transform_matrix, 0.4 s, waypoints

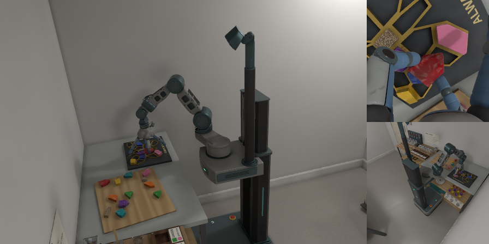R 453 -293 69, 0 0 -100, -11 99 0, 42, tips 0 -30 157, 115 0 145, 0 31 158, -115 0 146. Base. Camera 544 1518 1042, -17 -90 -41, -97 22 -8
matrix: -0.994 -0.106 0.001 0.453 -0.106 0.994 0.005 -0.293 -0.001 0.005 -1.000 0.069; gripper: 0.042; thumb: 0.000 -0.030 0.157; index: 0.115 0.000 0.145; middle: 0.000 0.031 0.158; ring: -0.115 0.000 0.146
base: 0.000 0.000 0.000

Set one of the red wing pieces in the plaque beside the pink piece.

matrix: -0.987 -0.160 -0.002 0.446 -0.160 0.987 -0.005 -0.329 0.003 -0.004 -1.000 0.056; gripper: 0.027; thumb: 0.000 -0.028 0.157; index: 0.115 0.000 0.146; middle: 0.000 0.027 0.156; ring: -0.114 0.000 0.146
